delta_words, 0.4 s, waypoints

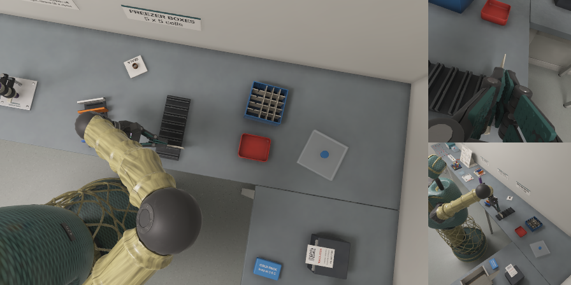R -176 1010 131, 77 63 -14, -18 1 -98, 1. Camera 1907, 1 99 13, 100 -1 0

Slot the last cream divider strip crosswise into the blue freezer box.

R right 33 up 50 away 11 ccw 8 close 1
